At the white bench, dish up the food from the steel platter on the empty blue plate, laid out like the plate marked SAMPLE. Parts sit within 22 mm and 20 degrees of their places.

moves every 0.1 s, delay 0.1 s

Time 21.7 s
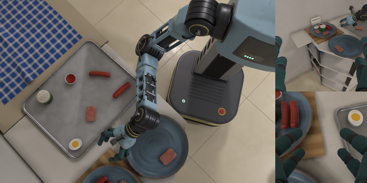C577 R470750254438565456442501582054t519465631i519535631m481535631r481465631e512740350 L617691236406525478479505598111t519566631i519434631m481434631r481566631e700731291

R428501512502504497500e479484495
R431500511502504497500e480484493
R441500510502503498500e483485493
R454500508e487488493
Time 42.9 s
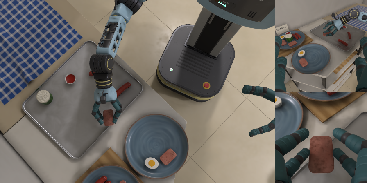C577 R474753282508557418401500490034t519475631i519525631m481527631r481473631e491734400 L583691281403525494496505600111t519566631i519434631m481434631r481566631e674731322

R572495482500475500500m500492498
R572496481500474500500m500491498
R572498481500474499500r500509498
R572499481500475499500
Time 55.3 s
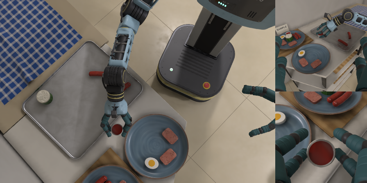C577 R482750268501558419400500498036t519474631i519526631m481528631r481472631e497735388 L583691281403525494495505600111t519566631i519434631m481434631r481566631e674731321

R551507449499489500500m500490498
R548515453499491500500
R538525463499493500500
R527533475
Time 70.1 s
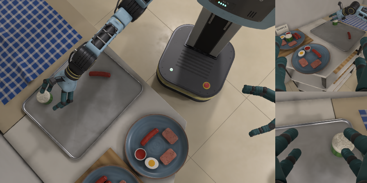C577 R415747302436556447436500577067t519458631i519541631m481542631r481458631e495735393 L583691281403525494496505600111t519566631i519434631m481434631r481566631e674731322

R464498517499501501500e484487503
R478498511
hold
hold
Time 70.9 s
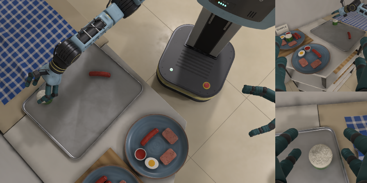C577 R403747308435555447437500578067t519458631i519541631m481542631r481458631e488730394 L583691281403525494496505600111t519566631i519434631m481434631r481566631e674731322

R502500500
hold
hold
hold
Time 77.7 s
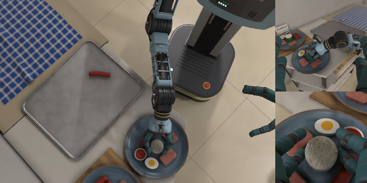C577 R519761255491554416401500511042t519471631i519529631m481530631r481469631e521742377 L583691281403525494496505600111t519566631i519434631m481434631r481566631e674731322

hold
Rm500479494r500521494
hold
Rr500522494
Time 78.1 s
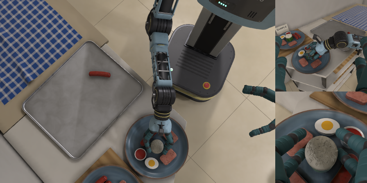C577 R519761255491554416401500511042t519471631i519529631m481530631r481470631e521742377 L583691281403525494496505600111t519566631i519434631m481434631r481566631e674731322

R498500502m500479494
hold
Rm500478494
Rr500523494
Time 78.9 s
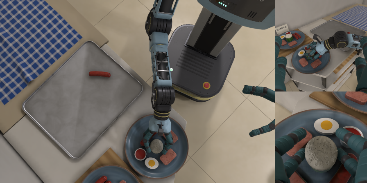C577 R519761255491554416401500511043t519471631i519529631m481530631r481470631e521742377 L583691281403525494496505600111t519566631i519434631m481434631r481566631e674731322

Rt500471500i500530500m500518503r500483503
R499499501t500479500m500524503r500478503
Rm500524500r500476500
Rm500517497r500482497
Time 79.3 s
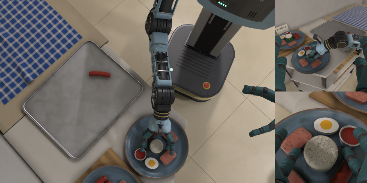C577 R518761255491554416401500511101t519440631i519558632m481548634r481453634e521742377 L583691281403525494496505600111t519566631i519434631m481434631r481566631e674731322

hold
hold
R500493502
R499482502
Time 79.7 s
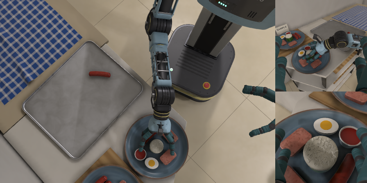C577 R518761255491554416401500511106t519438631i519560631m481560631r481440631e521742377 L583691281403525494496505600111t519566631i519434631m481434631r481566631e674731322

R494470508
R486462518501499500500e483498507
R476464531e476501518
R467475543e471504531
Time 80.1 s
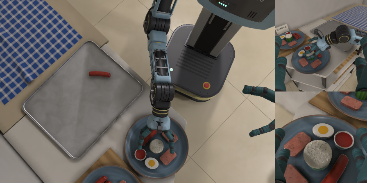C577 R516753258491554417401500511106t519439631i519561631m481561631r481439631e519742378 L583691281403525494496505600111t519566631i519434631m481434631r481566631e674731322

R461486551501499500500e470505542
R458495556e470504548
R457498557502499500500e470500552
R457500558502499500500
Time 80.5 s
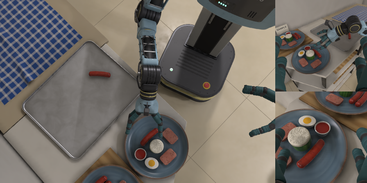C577 R504748273492555417400500510106t519439631i519561631m481561631r481439631e510743389 L583691281403525494496505600111t519566631i519434631m481434631r481566631e674731322

R457501558502499500500
R456502558502499500500
R456503557502499500500
R456504557502499500500
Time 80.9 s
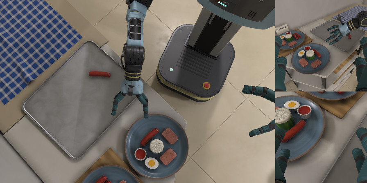C577 R491748291493557418400500509106t519439631i519561631m481561631r481439631e502742406 L583691281403525494496505600111t519566631i519434631m481434631r481566631e674731322

R457505557503499500500
R457505557
R457505557502499500500
R456506557502499500500
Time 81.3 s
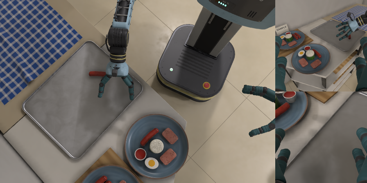C577 R477750309494559419400500508106t519439631i519561631m481561631r481439631e496736424 L583691281403525494496505600111t519566631i519434631m481434631r481566631e674731322

R458506556502499500500
R460505553
R465505546
R472504536501500500500
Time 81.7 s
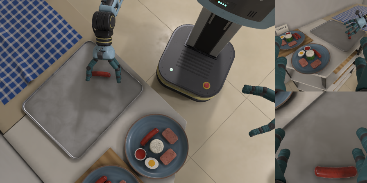C577 R465752326495560420400500506106t519439631i519561631m481561631r481439631e495728439 L583691281403525494496505600111t519566631i519434631m481434631r481566631e674731322

R481503525
R489502515
R495500507
hold
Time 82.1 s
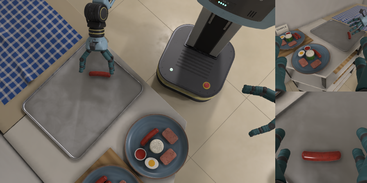C577 R459753333496560420400501506106t519439631i519561631m481561631r481439631e497726444 L583691281403525494496505600111t519566631i519434631m481434631r481566631e674731321

hold
hold
hold
hold
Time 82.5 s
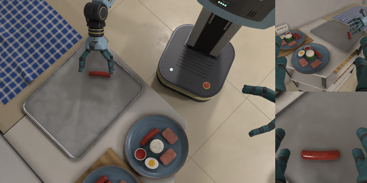C577 R458753334495561421400500506106t519439631i519561631m481561631r481439631e497725444 L583691281403525494496505600111t519566631i519434631m481434631r481566631e674731321

hold
R502499500
hold
hold
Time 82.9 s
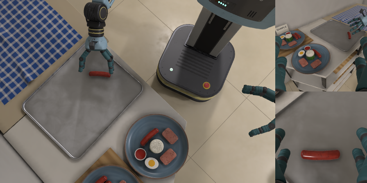C577 R458753333495561421400500506106t519439631i519561631m481561631r481439631e497725444 L583691281403525494496505600111t519566631i519434631m481434631r481566631e674731321

hold
hold
R500509496
R500519492
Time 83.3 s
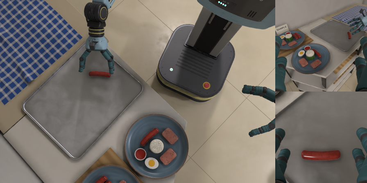C577 R459753333495561421400500506106t519439631i519561631m481561631r481439631e497725444 L583691281403525494496505600111t519566631i519434631m481434631r481566631e674731321

R500531491e499506492
R501536493e502507493
R501534497e503507495
R501527500
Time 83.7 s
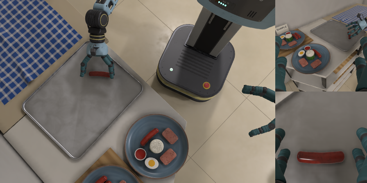C577 R458762331495560421400501506106t519439631i519561631m481561631r481439631e497727442 L583691281403525494496505600111t519566631i519434631m481434631r481566631e674731321

R501517501
hold
hold
hold
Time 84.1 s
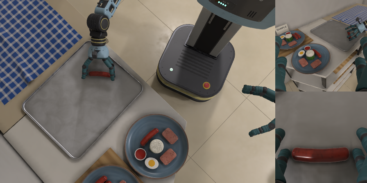C577 R458768331495560420400500506106t519439631i519561631m481561631r481439631e498729441 L583691281403525494496505600111t519566631i519434631m481434631r481566631e674731321

Rt500506500i500496500m500495500r500505500
Rt500510500
Rt500504500i500496500m500494500r500505500
Rt500504499i500496499m500494500r500505500
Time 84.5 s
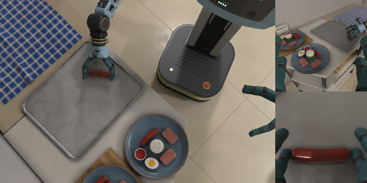C577 R458768331495561421400500506095t519446631i519557632m481558631r481442631e498729441 L583691281403525494496505600111t519566631i519434631m481434631r481566631e674731321

Rt500502500i500496500m500494501r500506501
Ri500496500r500505500
Rt500503501i500496501m500493502r500506501
Rt500507500i500490501m500487501r500511501
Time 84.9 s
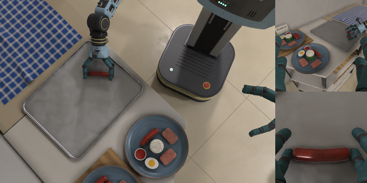C577 R458768331495561421400500506089t519448631i519553631m481555631r481446631e498729441 L583691281403525494496505600111t519566631i519434631m481434631r481566631e674731321

R501499500t500511500i500484501m500480501r500518501
R501489500t500510500i500484501m500479501r500519501
R502478499t500494500i500506499m500498500r500501500
R505466494r500501500
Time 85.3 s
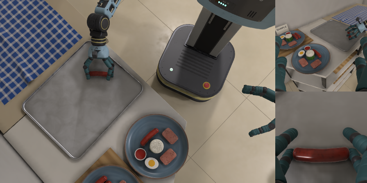C577 R459766330495561421400500506064t519459631i519539633m481552631r481448631e498729441 L583691281403525494496505600111t519566631i519434631m481434631r481566631e674731321

R509462489
R513468484
R513478484m500497501r500503501
R510488488
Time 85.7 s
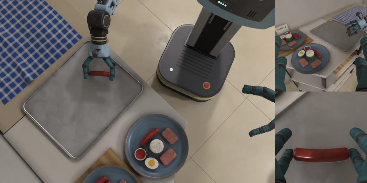C577 R461756327495561421400500507086t519449631i519551631m481553631r481446631e496727441 L583691281403525494496505600111t519566631i519434631m481434631r481566631e674731321

Rm500496501r500504501
R503497498
Rm500495501r500505501
hold
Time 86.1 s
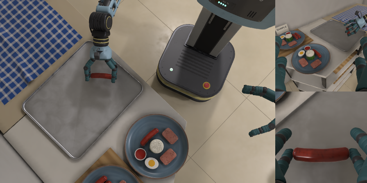C577 R463754325495561421400500506087t519448631i519551631m481553631r481446631e494727439 L583691281403525494496505600111t519566631i519434631m481434631r481566631e674731321

hold
R508499492500498501500m500494501r500506500
R516498481500494501500
R526496467500488500500m500494500r500506500
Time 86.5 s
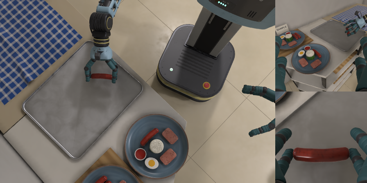C577 R464754323496561421400500505087t519448631i519551631m481553631r481447631e494727439 L583691281403525494496505600111t519566631i519434631m481434631r481566631e674731321

R534495458500483500500
R538494452500479500500m500493501r500507501
R540494450500477500500m500493501
R540495451499475500500
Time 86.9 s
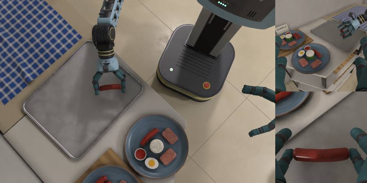C577 R474753310509561421401500488087t519448631i519551631m481553631r481447631e489728429 L583691281403525494495505600111t519566631i519434631m481434631r481566631e674731321

R540495451499475500500m500492501
R540497451499474500500r500508501
R540498451499474500500
R541499449499474500500
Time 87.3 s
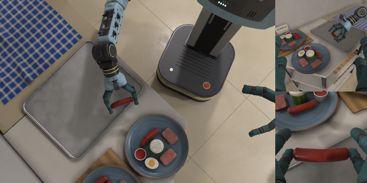C577 R487753295530561426407500462087t519448631i519551631m481553631r481447631e486730412 L583691281403525494495505600111t519566631i519434631m481434631r481566631e674731321

R542501448500475500500m500492501
R543507447500476500500
R542514450500479500500m500491501r500509501
R534525461499485501500
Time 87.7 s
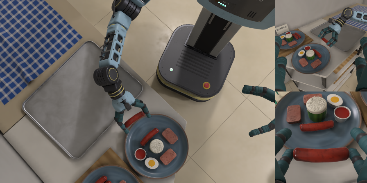C577 R499754278549561437421501439087t519448631i519551631m481553631r481447631e489730390 L583691281403525494495505600111t519566631i519434631m481434631r481566631e674731321

R524532473499491501500
R514533486m500491501
R507528494
R502518499m500491501
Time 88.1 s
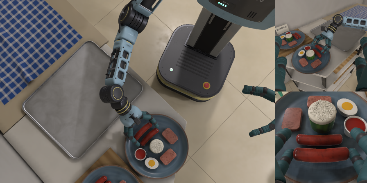C577 R507764270555560443428500431087t519448631i519551631m481552631r481448631e495728376 L583691281403525494495505600111t519566631i519434631m481434631r481566631e674731321

Rr500510502
R500503501m500490501
hold
Rr500510501
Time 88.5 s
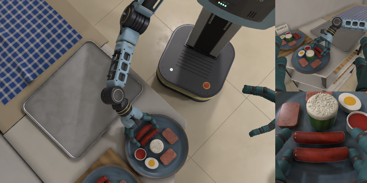C577 R507767269555560442428500431087t519448631i519551631m481552631r481448631e497729375 L583691281403525494496505600111t519566631i519434631m481434631r481566631e674731321

hold
Rt500493500i500507500m500497502r500503502
Rt500492500i500508500m500500502r500500502
Rm500501502r500499502
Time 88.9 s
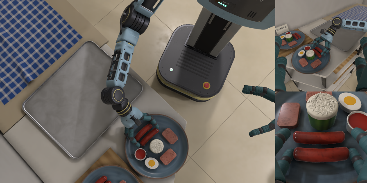C577 R507767269555561442428500431093t519445632i519554631m481553631r481448632e497729375 L583691281403525494496505600111t519566631i519434631m481434631r481566631e674731321

Rm500501502r500498501
Rm500501501r500497500
Rm500502500r500496500
Rm500502499r500496499
